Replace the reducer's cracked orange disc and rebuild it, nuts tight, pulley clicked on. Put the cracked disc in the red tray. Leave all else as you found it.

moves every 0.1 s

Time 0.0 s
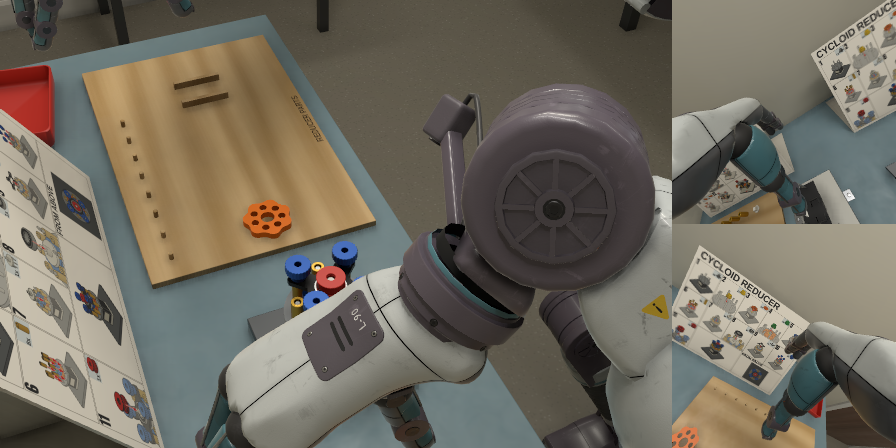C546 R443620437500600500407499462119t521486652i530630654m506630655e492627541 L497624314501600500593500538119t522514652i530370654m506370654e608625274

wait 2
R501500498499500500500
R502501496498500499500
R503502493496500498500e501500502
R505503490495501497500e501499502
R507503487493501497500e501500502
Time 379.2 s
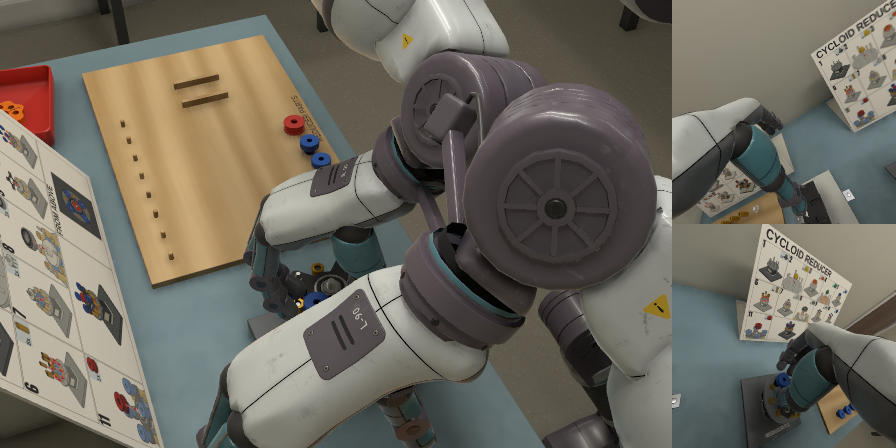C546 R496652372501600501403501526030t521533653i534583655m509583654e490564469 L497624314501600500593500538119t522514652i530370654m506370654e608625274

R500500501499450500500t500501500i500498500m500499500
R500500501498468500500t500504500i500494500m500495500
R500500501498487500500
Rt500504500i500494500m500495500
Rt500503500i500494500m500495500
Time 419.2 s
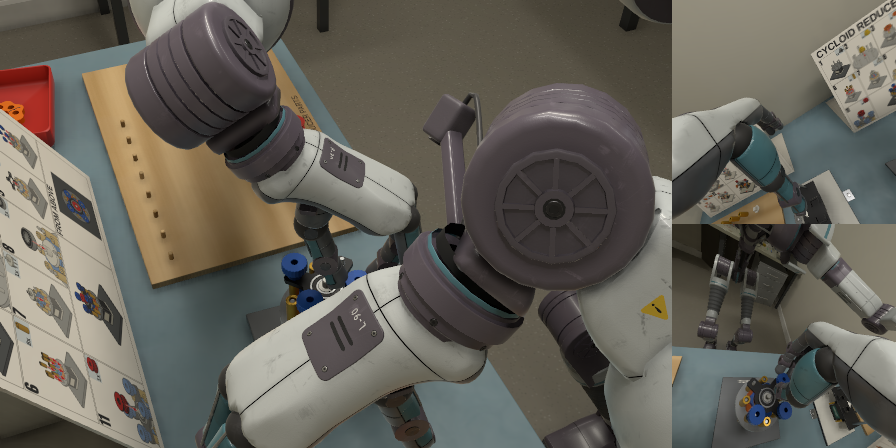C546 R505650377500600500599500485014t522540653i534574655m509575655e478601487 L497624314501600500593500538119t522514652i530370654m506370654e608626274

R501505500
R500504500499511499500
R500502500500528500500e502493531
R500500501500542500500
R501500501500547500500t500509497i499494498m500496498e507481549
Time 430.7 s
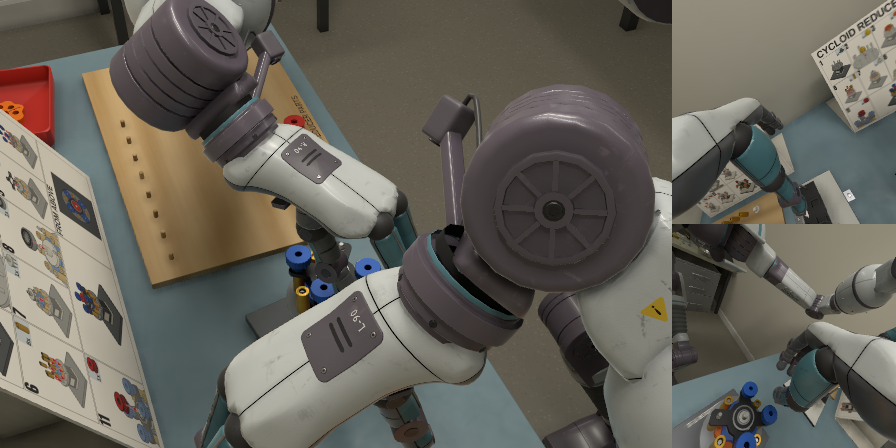C546 R507646371519597486581476446029t521533653i534583654m509583654e478610499 L497624314501600500593499538119t522514652i530370654m506370654e608626274

R497503524511500516500
R499505513510500515500e503467498
R501504502507500511500e502475492
hold
hold
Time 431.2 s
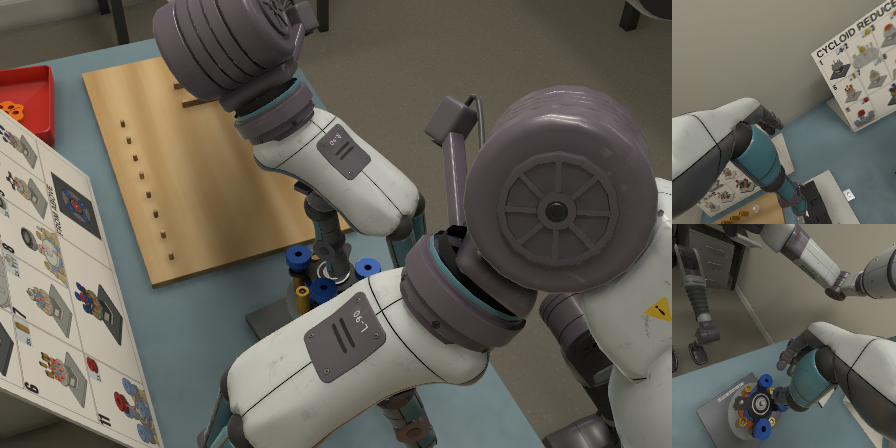C546 R506648377501600499583499445030t521533653i534583654m509583654e479598499 L497624314501600500593499538119t522514652i530370654m506370654e609625274

hold
hold
hold
hold
R501500499501500500500
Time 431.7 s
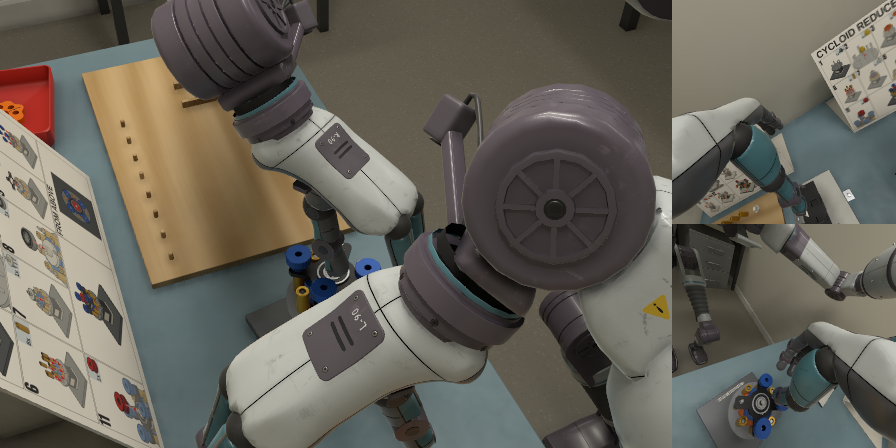C546 R506648377501600499583499445030t521533653i534583654m509583654e479598499 L497624314501600500593500538119t522514652i530370654m506370654e608625274

hold
hold
hold
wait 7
R501503508
R503505515
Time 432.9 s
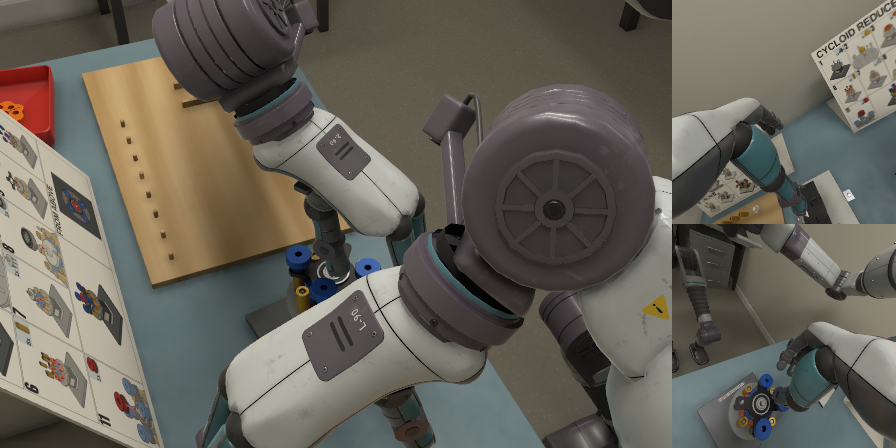C546 R506648377501600499583499445030t521533653i534583654m509583654e479598500 L497624314501600500593499538119t522514652i530370654m506370654e609625274

R503506517500501500500
R503507513
R502508507501500500500
R501508502
hold
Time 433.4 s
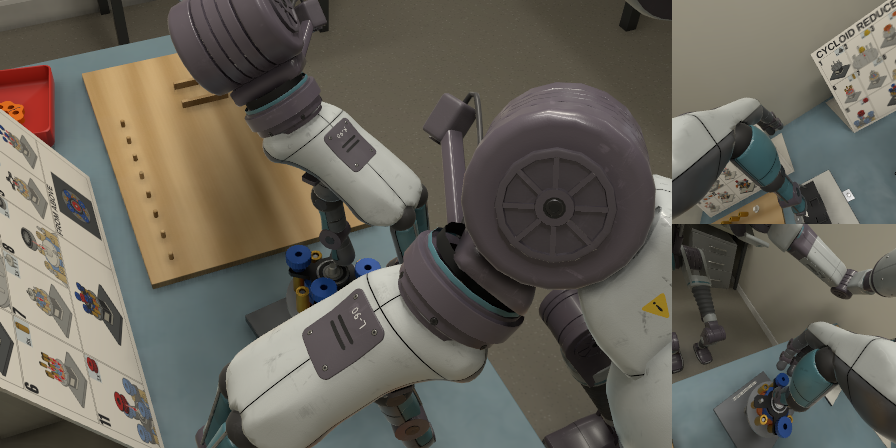C546 R508652383500600500583500444030t521533653i534583654m509583654e480600505 L497624314501600500593500538119t522514652i530370654m506370654e609625274

hold
Rt500501500m500499500
Rt500504500i500496500m500495500
R500500500t500504500
Rt500504500m500495500
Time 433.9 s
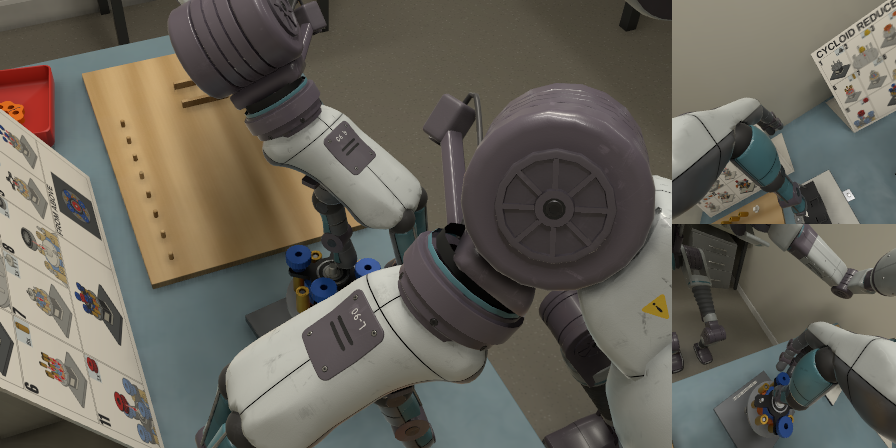C546 R508652383500600500583500444023t522536653i534580654m509579654e480601505 L497624314501600500593500538119t522514652i530370654m506370654e608625274

Rt500504500i499496500m500495500
Rt499504500m500495500
Rt499499500i500496500m500495500
Rt500503499i500499500m500499499
Rt501512497i499496499m500496498
Rt502520494i499493497m500492496
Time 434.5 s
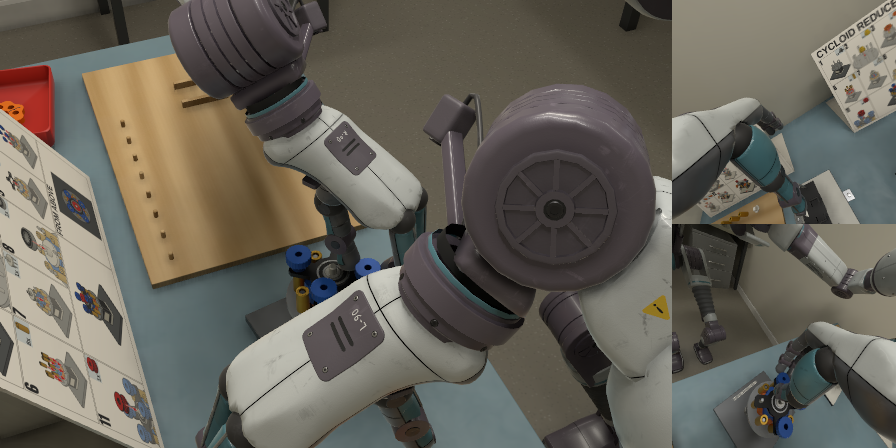C546 R508652383500600500583500444016t521540653i533576654m509575654e480601505 L497624314501600500593500538119t522514652i530370654m506370654e608625274

Rt502521493i499492497m500491496
Ri499491497m499490496
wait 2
R501500500500517501500m500490496e504489515
R501500500500534501500e508480529
R501499501499542500500e511474534
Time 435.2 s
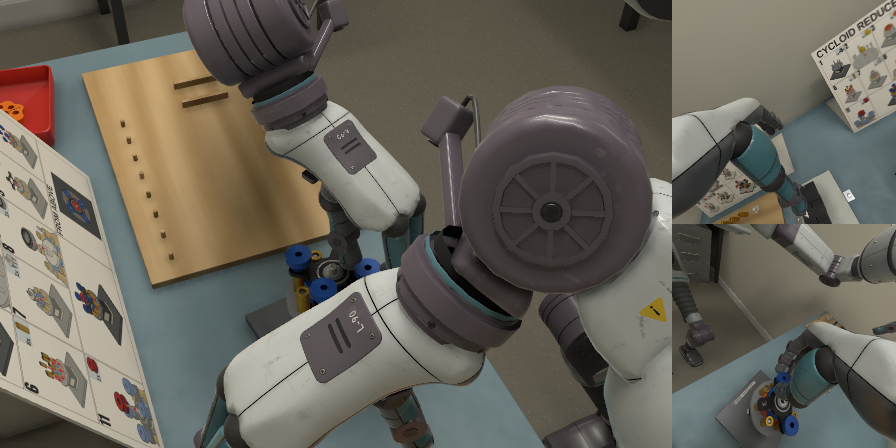C546 R508652383500600501568501427014t520540652i534575654m509574654e481596511 L497624314501600500593500538119t522514652i530370654m506370654e608625274

R500499500499541500500
R500499500499538500500t507520494e513465520
R502500500499535500500
R502499500499533500500
R501499499499532501500t510520494e508475501
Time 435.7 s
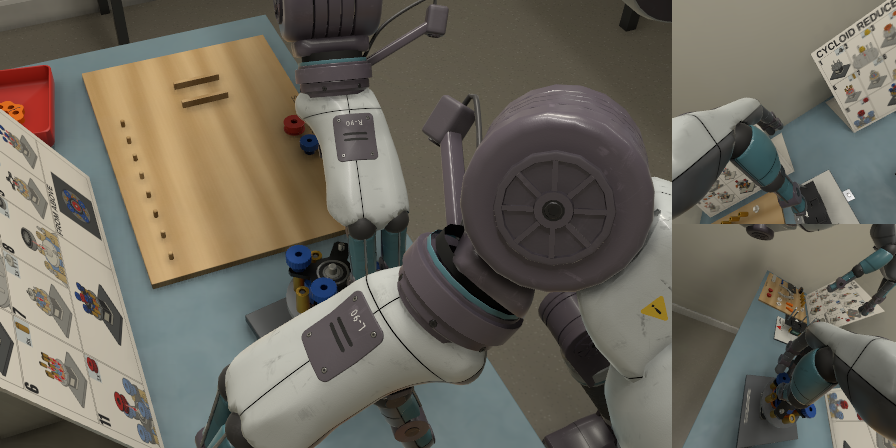C546 R508652383501600500509500400012t518541652i534573653m509574654e487581520 L497624314501600500593500538119t522514652i530370654m506370654e608625274

R501499499500532501500e500496500
R501499499500534501500e493518494
R500500499500538501500t510520494m499488495e489526486
R500499499500541501500
R499499499500543501500
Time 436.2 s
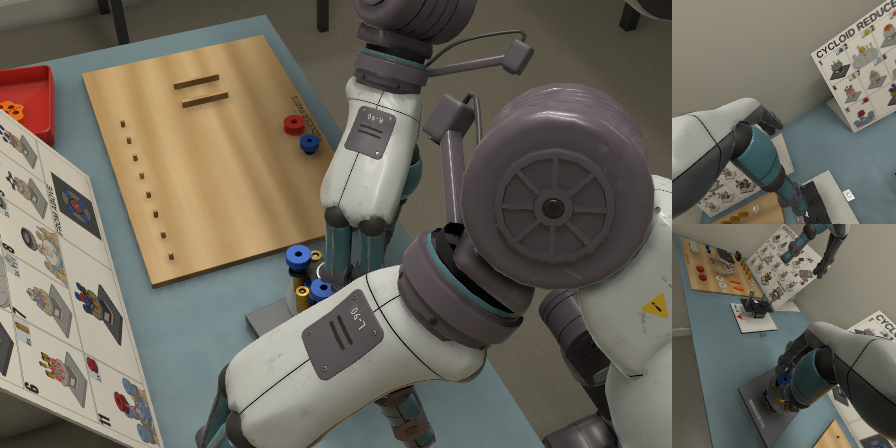C546 R509652383501600499449500414014t517540652i534572653m511577656e485585515 L497624314501600500593499538119t522514652i530370654m506370654e609625274

R497500500500535501500t513521494i498496499
R497502501501519501500t506519494m497485493
hold
Rt497512496
hold
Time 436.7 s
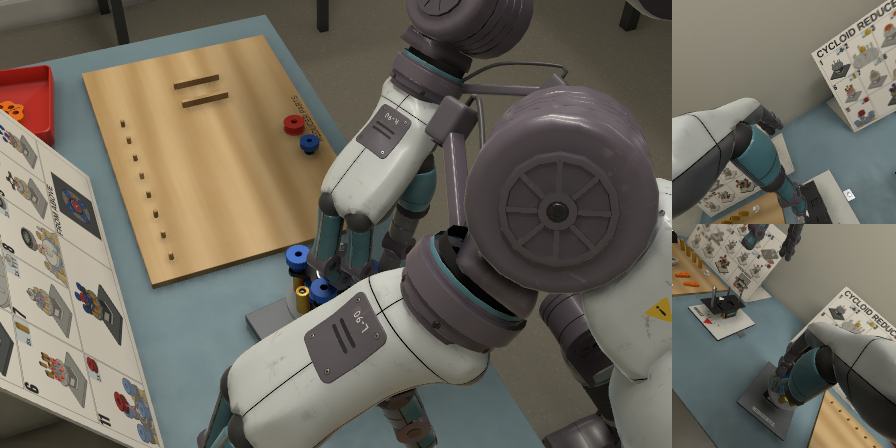C546 R509651382499600498425498433007t529547652i532569653m509578656e483583507 L497624314501600500593500538119t522514652i530370654m506370654e609625274

Rt498506498i500499500m500492497
R496503504t500501500i500499500m501500500
Rt500499500i500501500m501501500
Rm500501500
R496503503t498499500i500501500m500501500
Rt498499500i500501500m499502500
Rt498494500i500505500m499506500
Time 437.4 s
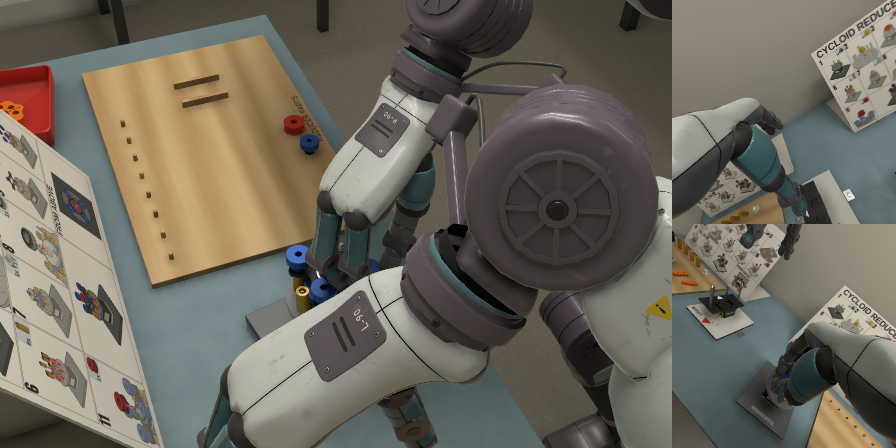C546 R509651382499600499425498434010t531545652i533572653m510579656e484582507 L497624314501600500593500538119t522514652i530370654m506370654e608625274

Rt493489501i500511501m499509499
Rt491487501i500513501m499509499
Rt492491501i500510501
R498502500t497497501i501502501
R498498500t499501500m500507501e501496501
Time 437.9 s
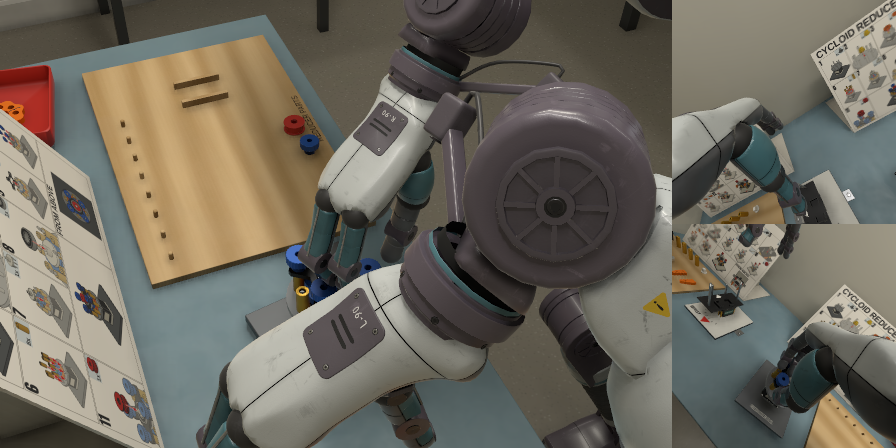C546 R508651383499600499425498434032t521531653i533586654m509582653e484582507 L497624314501600500593500538119t522514652i530370654m506370654e608625274

R498491500501500499500m500507502e503491500
R497484507501495499500t500502500i500498500m501501502e505493515
R495480519500486500500t500504499m500499500e509500539
R493485532500477500500t501509498i499496499m500495499e516501559
R492493540500471499500t500499500i500499500m500497500e521507568
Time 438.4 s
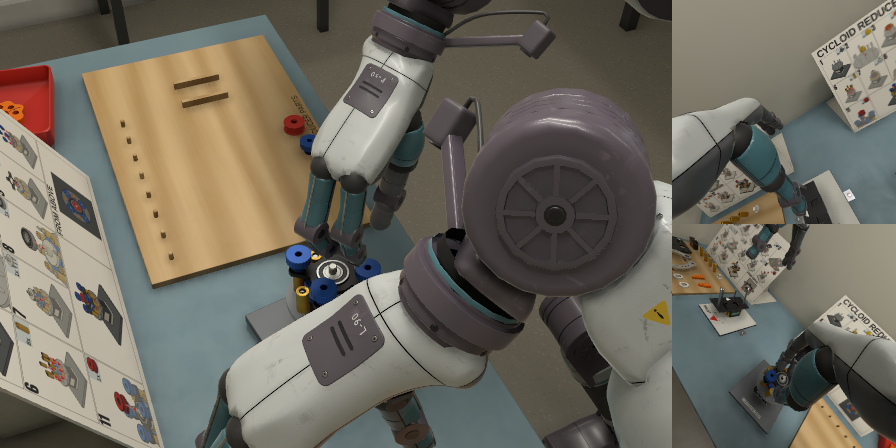C546 R506644390499600500437499422027t522536652i534582655m509585654e487580521 L497624314501600500593500538119t522514652i530370654m506370654e609625274

R491498543500468499500t500501500i500498500m500499500
R491501542500468499500t499495501i500502500m500499500
R491502541500470499500i500501500
R491502539500470499500
R491505540500470499500
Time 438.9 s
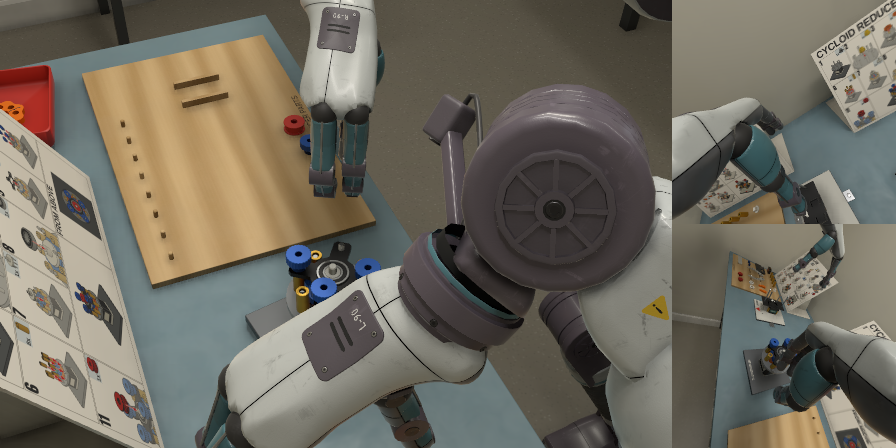C546 R502644411499600500488500401028t521534653i534582655m509583654e499592551 L497624314501600500593500538119t522514652i530370654m506370654e608625274

R491510541500469499500
R491515541501469498500
R490520543501467498500
R490525546501465499500
R489528549501463499500e508516511
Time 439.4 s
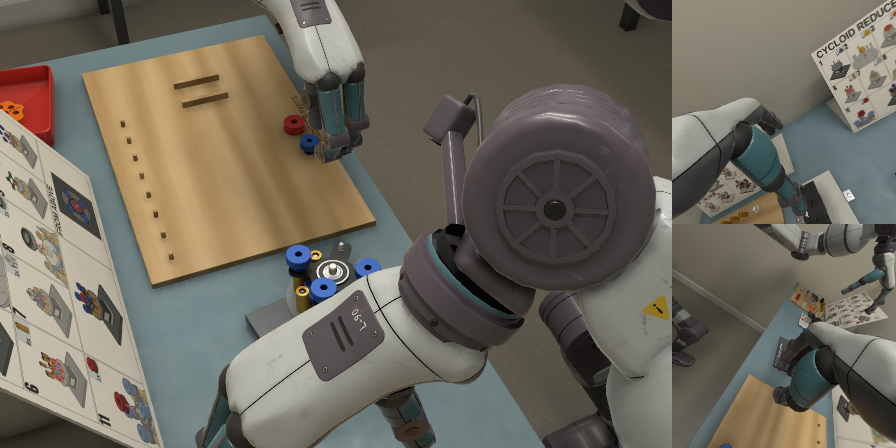C546 R497652433499600499544499410029t521533653i534582655m509582654e506605565 L497624314501600500593500538119t522514652i530370654m506370654e608625274

R489530551501461499500e505512507
R489530550501461499500
R490531546502464499500
R493527534502473499500
R497524519502485500500
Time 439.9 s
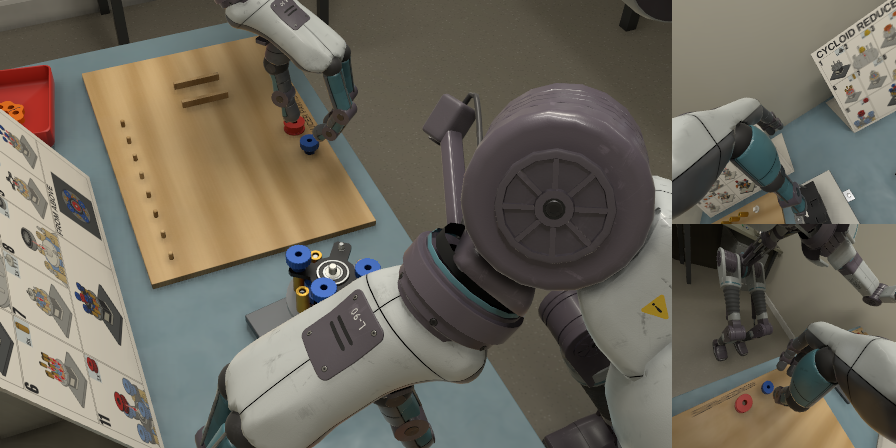C546 R492667457500600498588499452029t521533653i534582655m509582654e509612568 L497624314501600500593500538119t522514652i530370654m506370654e608625274

R499517507
R500509501502498500500
hold
hold
hold
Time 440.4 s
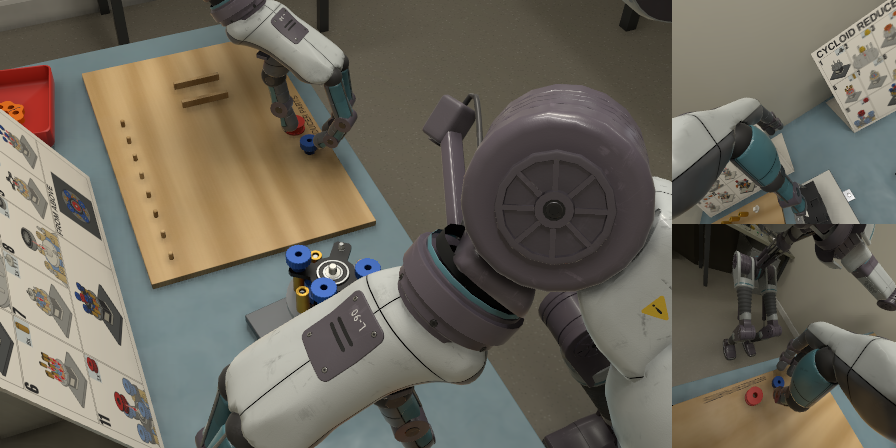C546 R491671458500600500590500457029t521533653i534582655m509582654e508613567 L497624314501600500593499538119t522514652i530370654m506370654e608625274

R500506500e500498500
R501512500
R501513500
R501510500
R500505500
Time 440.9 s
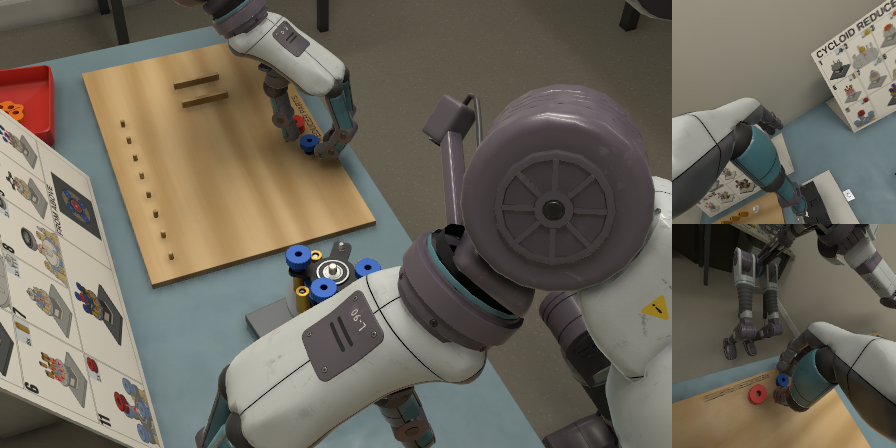C546 R492676458500600500590500457029t521533653i534582655m509582654e508614567 L497624314501600500593499538119t522514652i530370654m506370654e609625274

hold
hold
Rt500503500i500497500m500497500
Rt500505500i500495500m500496500
Ri500495500m500496500
Rt500504500i500495500m500496500
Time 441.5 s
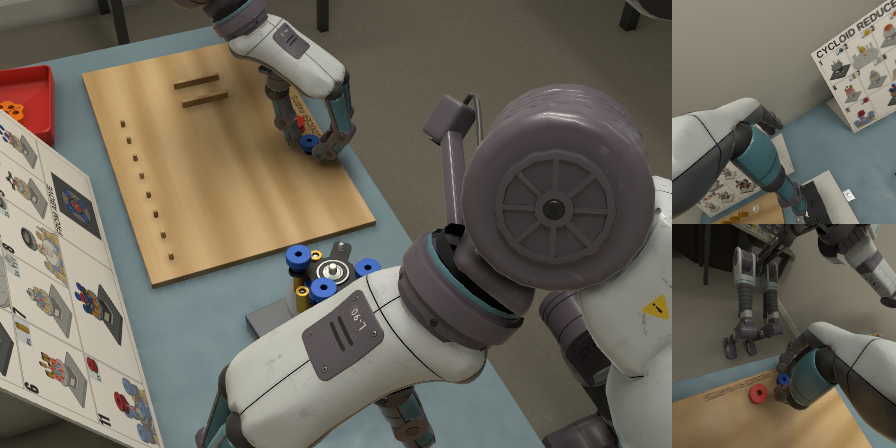C546 R492676458500600500590500457021t521537653i534578655m509579654e508614567 L497624314501600500593500538119t522514652i530370654m506370654e609625274

Rt500504500i500495500m500496500
Ri500495500m500496500
Rt500501500i500499500m501500500
Rt500505499i499498499m500499499
Rt501509497i499496498m500497498
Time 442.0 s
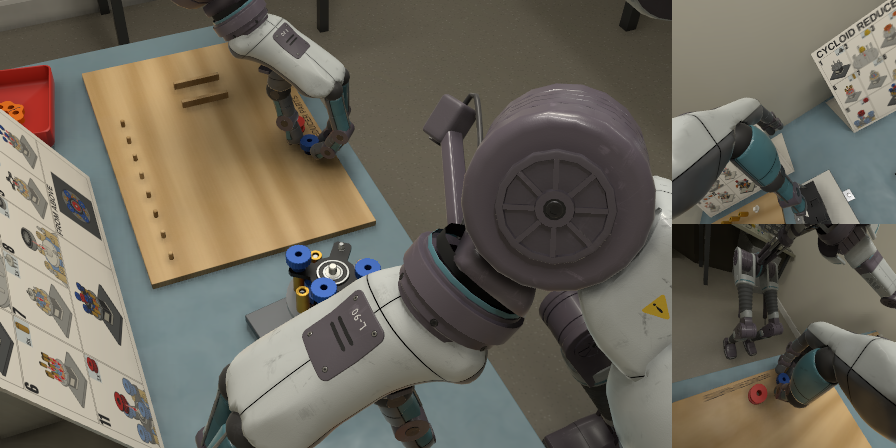C546 R492676458500600500590500457017t521539653i534575655m509577654e508614567 L497624314501600500593500538119t522514652i530370654m506370654e609625274

Rt501512497i499495498m499495498
hold
Ri499494498m500494498
Rt501510497
hold
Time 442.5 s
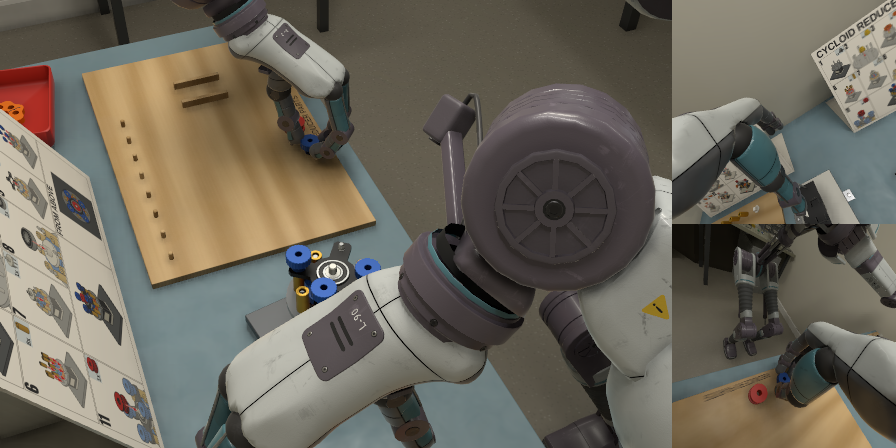C546 R492676458500600500590500457014t522540653i534574654m509576654e508614567 L497624314501600500593500538119t522514652i530370654m506370654e609625274

hold
R500495500
R500488500
R500476497
R501467490500499500500e494487493
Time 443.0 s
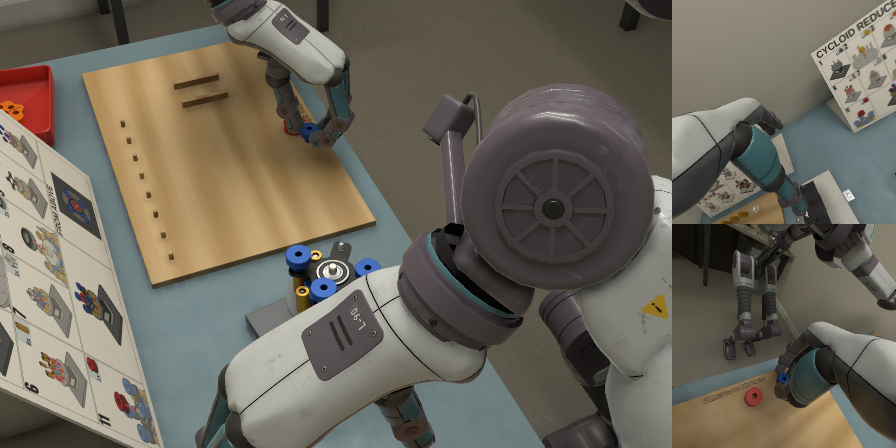C546 R492669458500600500590500457014t522540653i534574654m509576654e508613567 L497624314501600500593499538119t522514652i530370654m506370654e608625274

R504463471500497500500
R506464453500494500500
R508467443501492500500e464485449
R508468441500492500500e466483445
R508468441500493500500e469484443
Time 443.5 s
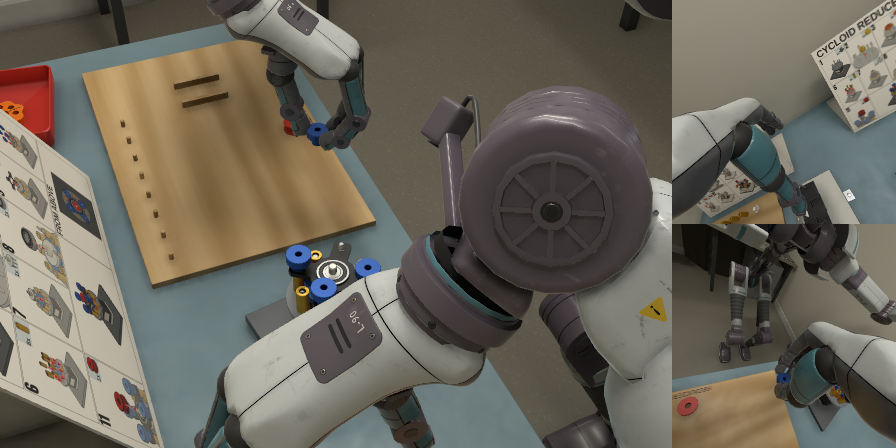C546 R495651432500600500595500468014t522540653i534574654m509576654e494605547 L497624314501600500593499538119t522514652i530370654m506370654e608625274

R509470441499493499500e472486439
R509479438499492500500e475486436
R509488436499491500500e478489432
R509497437500492500500e482495434
R508503444499493500500e487500441
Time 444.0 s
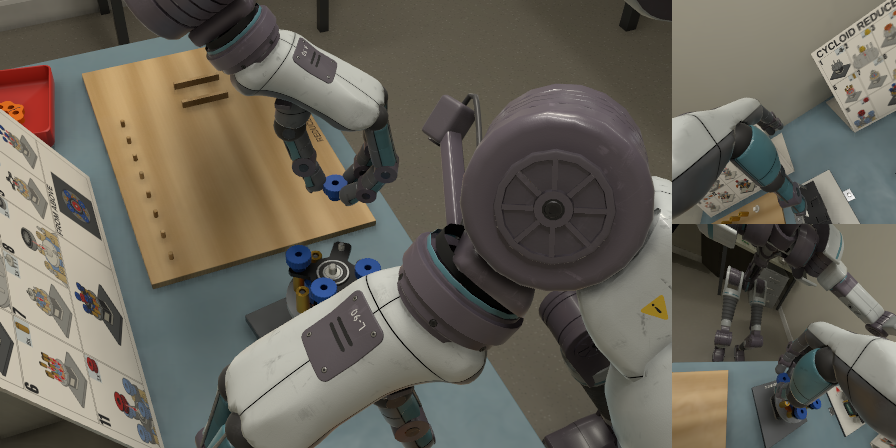C546 R500643400501600501598500482014t522540653i534574654m509576654e481599513 L497624314501600500593499538119t522514652i530370654m506370654e608625274

R506513465499495500500e493503463
R503518486e497508486
R500513498499500501500
hold
hold
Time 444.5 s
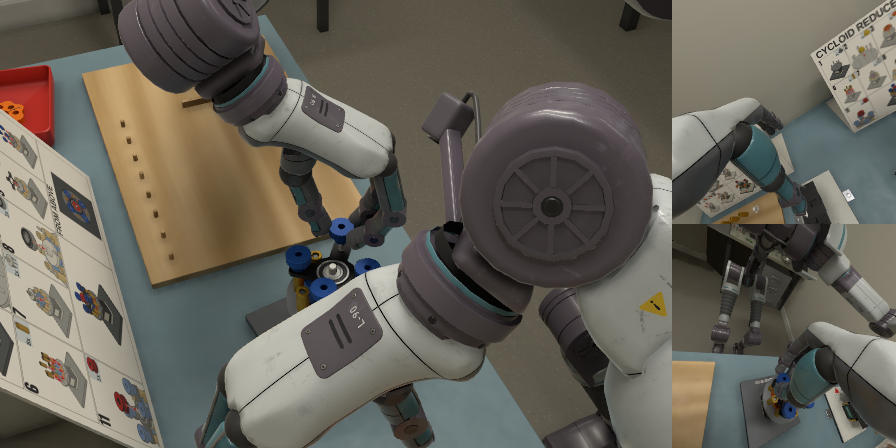C546 R501649394500600500599500485014t522540653i534574654m509576654e479601502 L497624314501600500593499538119t522514652i530370654m506370654e608625274

R500500500
R500501500
R499503500
R499504500499501499500
R500505500
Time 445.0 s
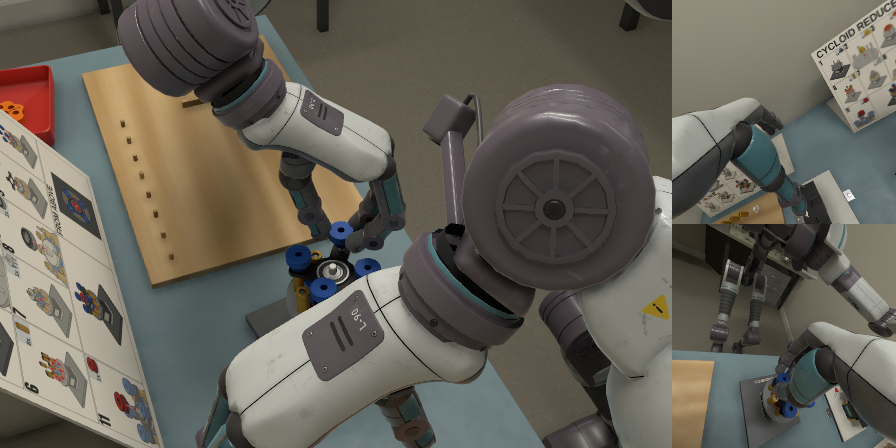C546 R501650393501600499599499484014t522540653i534574654m509576654e479602503 L497624314501600500593500538119t522514652i530370654m506370654e608625274

R500504501500504499500
R500503501500519499500e503500519
R500501501500536500500e508493539
R501500501499546500500
R501500501499548500500e514487548
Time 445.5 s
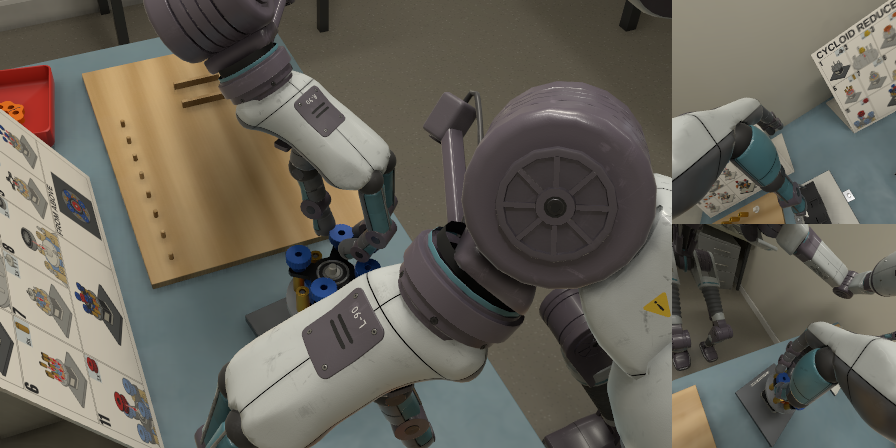C546 R501651394501600500583499444014t522540653i534574654m509576654e482600515 L497624314500600500593500538119t522514652i530370654m506370654e609624274

R501500501499546500500
R501500500499543500500e516476537
R501500500498540500500
R501500500498536500500
R501500500499534500500e511474513
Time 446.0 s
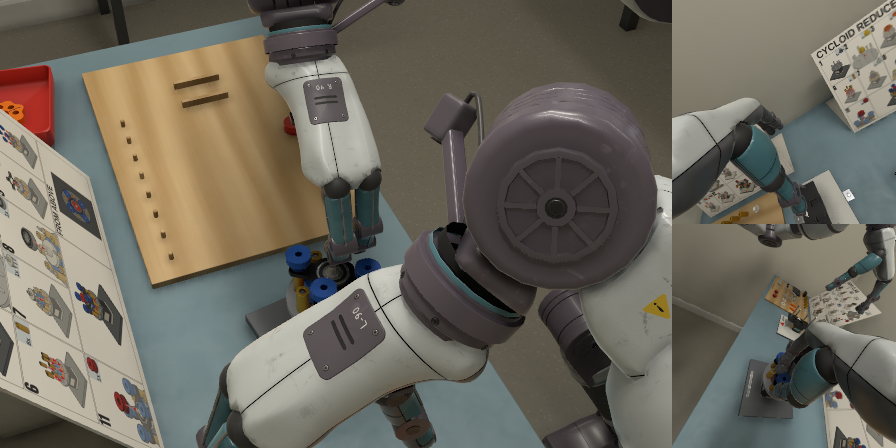C546 R502651394501600499522499403014t521540653i534574654m509575654e489589532 L497624314501600500593500538119t522514652i530370654m506370654e608626274

R501500500499533500500
R501500500500532501500e505484502
R501500500500532501500e499502497
R501500499500534501500
R501500499500536501500
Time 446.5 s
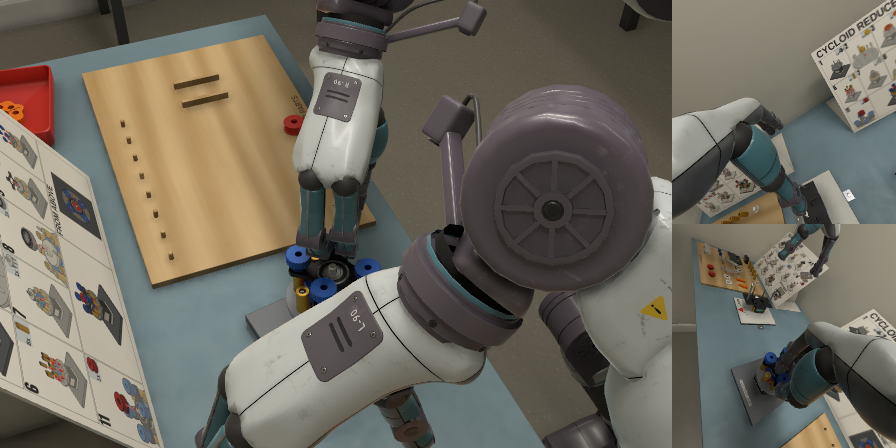C546 R502651394500600498464498407014t521540653i534574654m509576654e491583532 L497624314501600500593499538119t522514652i530370654m506370654e608625274

R501500499500538501500
R501500499501541501500
R501500499501545501500e490482452
R501500498501547501500e492477441
R501499498502548501500t503511497i499495499
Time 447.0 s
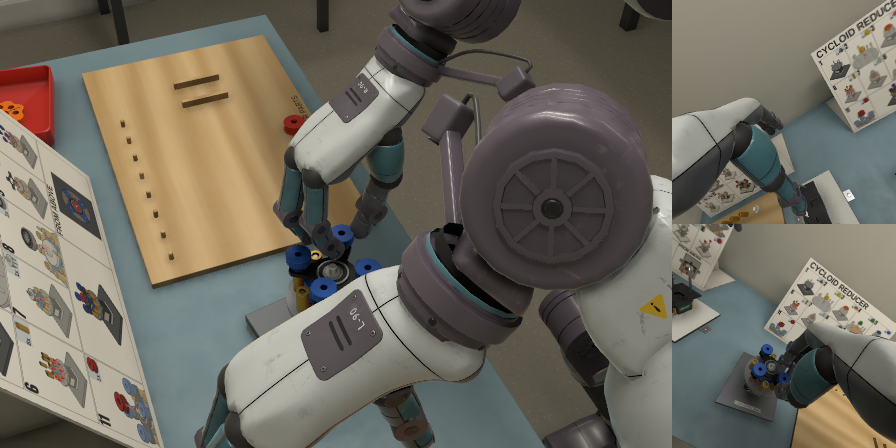C546 R502651393500600497406499465014t521540653i534574654m509576654e487576513 L497624314501600500593499538119t522514652i530370654m506370654e608625274

R500499498502548501500e496483433
R500500499502544501500
R501499499503528501500
hold
hold
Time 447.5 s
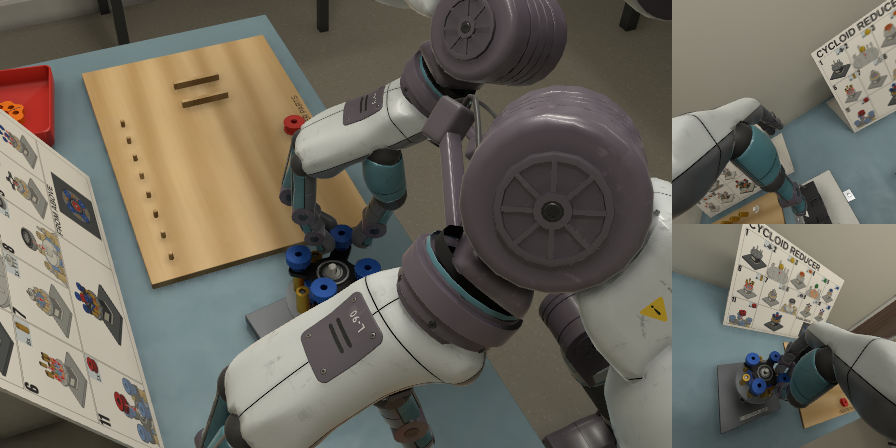C546 R502651393499600499401499515014t521541653i534574655m509576654e485572491 L497624314501600500593499538119t522514652i530370654m506370654e608625274

R500499500501500501500
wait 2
Rt502508498i499496498m499496498
Rt500502500i500499500m500499500
Rt500499500i500501500m500501500
R500500500
Rt500499500i500501500m500501500
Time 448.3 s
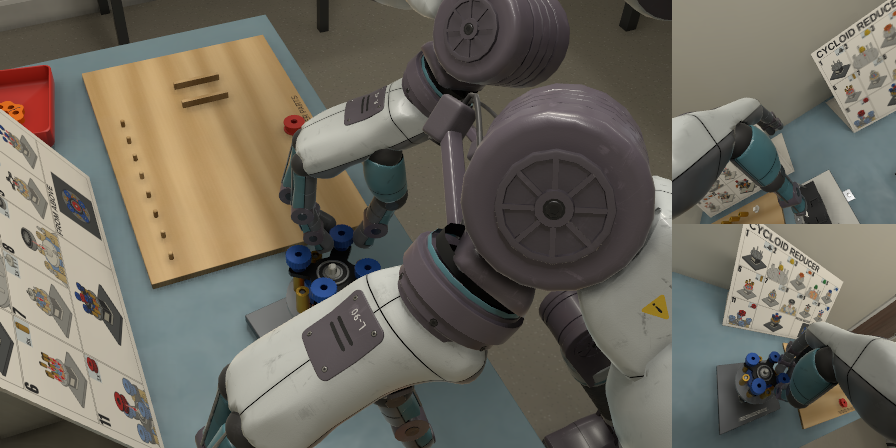C546 R502651393498600500401498515017t521539653i534575655m509577654e485571490 L497624314501600500593500538119t522514652i530370654m506370654e608625274

Ri500501500m500501500
Rt500497500i500504500m500504500
Rt500494500i499509500m500507500
Ri500507500
Rt500497500m500502500
hold
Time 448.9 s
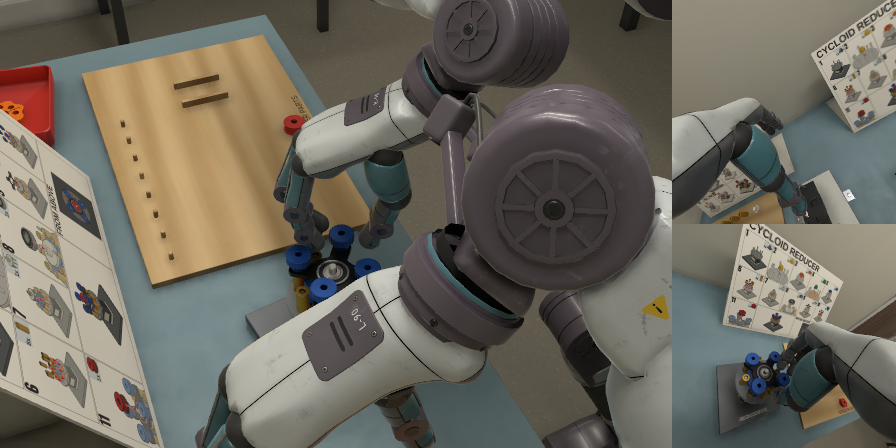C546 R502651393498600500401498515030t521533653i534584655m509583654e485571490 L497624314501600500593499538119t522514652i530370654m506370654e608625274

hold
Ri500499500
R500499500
R500498500500500501500e502495498
R499497500501500507500e504488491
R499496500502500514500
R501496500503500518500i500501500
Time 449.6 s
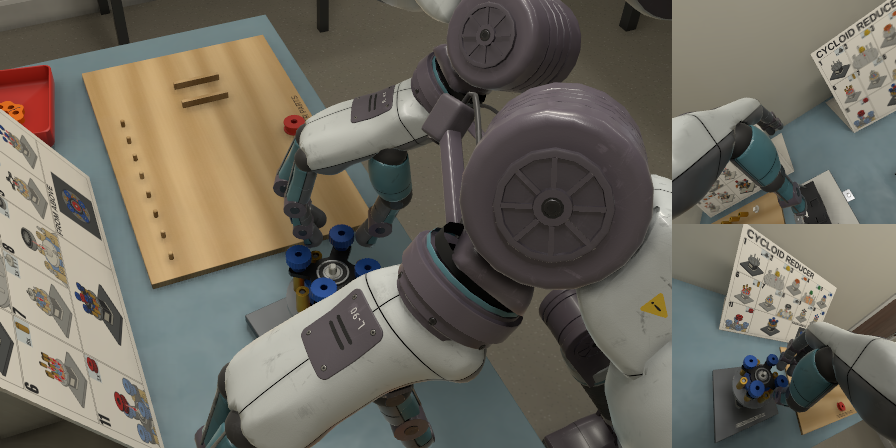C546 R501650393489599501402489515030t521533653i534583655m509583654e487568487 L497624314501600500593499538119t522514652i530370654m506370654e608625274

R500496498503499517500
R494498490502494511500
R486500485500490504500
R479501490500488500500e499500518
R476501500500488500500t501504500e499501530
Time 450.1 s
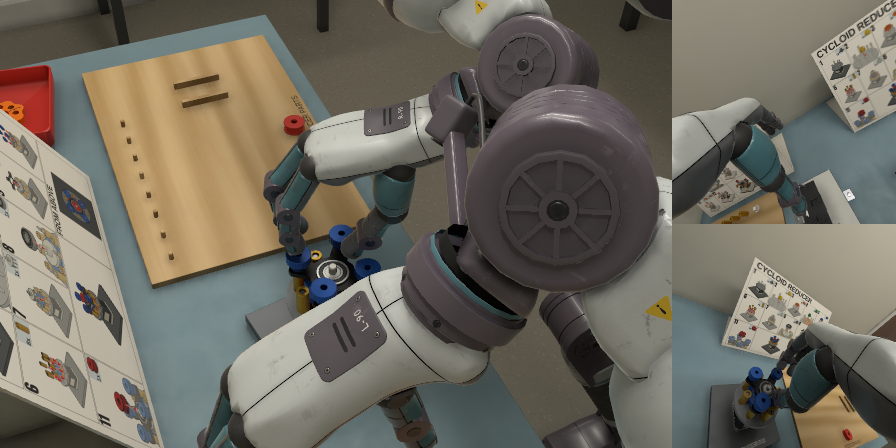C546 R496649389473596501404473503034t522529654i534583655m509583654e488565482 L497624314501600500593500538119t522514652i530370654m506370654e609625274

R481500511499488500500t500505500e500501540
R489501519499488500500t498505499
R502500522499487500500t496502499
R513501518499487500500t495499500
R520501508500487499500t496495501e498512524
